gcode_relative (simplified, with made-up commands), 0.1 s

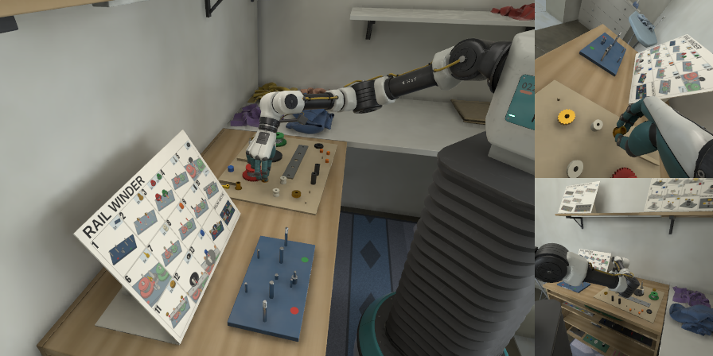R 459 -489 72, 0 0 -100, 82 58 0, 9, tips 15 36 124, 23 60 125, 6 59 125, -10 40 59, -21 40 54. Base. Camera 936 280 642, -45 -71 -54, -85 53 0

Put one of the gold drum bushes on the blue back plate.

G91 G1 X0.3 Y0.0 Z10.3 A0.0 B0.0 C0.0 S0.0
M100 (thumb) 0.4 1.0 -0.4
M100 (little) -0.3 0.9 -1.3
